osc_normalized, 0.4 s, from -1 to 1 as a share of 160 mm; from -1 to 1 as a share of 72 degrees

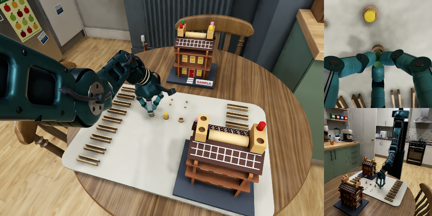R 573 -22 52, 1 0 -100, -69 72 0, 7, tips 0 -12 151, 10 6 151, -10 6 151. Base. Camera 100 -176 588, 66 15 -74, 17 -98 -5

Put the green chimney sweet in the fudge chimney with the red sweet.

[-0.079, -0.106, 0.385, 0.012, 0.005, -0.009, 0.83, 0.000, 0.000, 0.000, 0.000, 0.000, 0.000, 0.000, 0.000, 0.000, 0.000, 0.000, 0.000]
